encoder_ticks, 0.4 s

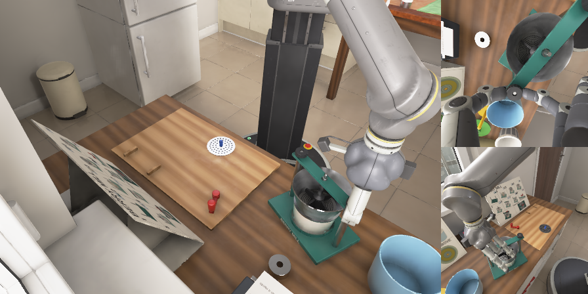R joints 8 72 41 65 -66 69 -145, 735 160 919, 0 0 -100, -96 29 0, 27, tips 0 -26 158, 30 124 157, 0 24 160, -30 125 157. Torso joints 903. Base. Camera 1193 -23 1461, -72 -16 -68, -22 98 -1
2137,2870,2517,2789,1295,2830,397,27,0,-26,158,30,124,157,0,24,160,-30,125,157,903,0,0,2048

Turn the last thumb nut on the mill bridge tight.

2107,2846,2450,2792,1378,2797,609,10,0,-21,155,30,117,164,0,12,155,-30,116,164,903,0,0,2048
